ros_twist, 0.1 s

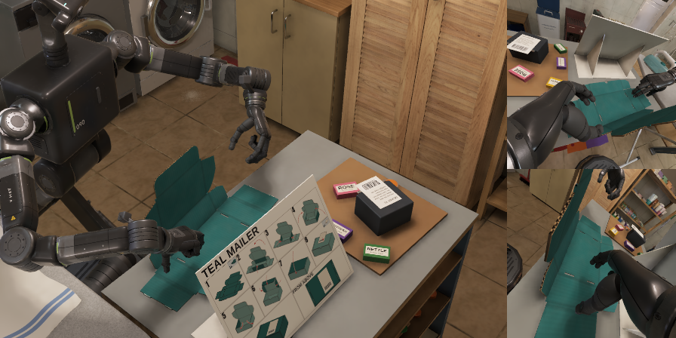R 504 -197 926, -2 9 -100, 26 96 8, 90, tips 15 -5 124, 24 99 125, 6 99 125, -10 40 66, -21 39 59. L 496 139 1028, -28 -74 -62, -96 20 20, 50, tips 15 -14 124, 24 -79 125, 6 -80 125, -10 -40 66, -21 -39 59. Base. Camera 1258 -1154 2279, -37 66 -66, 88 48 -1

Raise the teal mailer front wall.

right_twist: {linear: {x: -0.029, y: 0.063, z: -0.028}, angular: {x: -0.27, y: -0.33, z: 1.25}}
right_gripper: {position: 0.090}
right_thumb: {thumb_x: 0.000, thumb_y: 0.000, thumb_z: 0.000}
right_index: {index_x: 0.000, index_y: 0.000, index_z: 0.000}
right_middle: {middle_x: 0.000, middle_y: 0.000, middle_z: 0.000}
right_ring: {ring_x: 0.000, ring_y: 0.000, ring_z: 0.000}
right_little: {little_x: 0.000, little_y: 0.000, little_z: 0.000}
left_twist: {linear: {x: 0.160, y: -0.089, z: -0.121}, angular: {x: 1.00, y: -0.31, z: -0.53}}
left_gripper: {position: 0.050}
left_thumb: {thumb_x: 0.000, thumb_y: 0.000, thumb_z: 0.000}
left_index: {index_x: 0.000, index_y: 0.000, index_z: 0.000}
left_middle: {middle_x: 0.000, middle_y: 0.000, middle_z: 0.000}
left_ring: {ring_x: 0.000, ring_y: 0.000, ring_z: 0.000}
left_little: {little_x: 0.000, little_y: 0.000, little_z: 0.000}
cmd_vel: {linear: {x: 0.000, y: 0.000}, angular: {z: 0.00}}
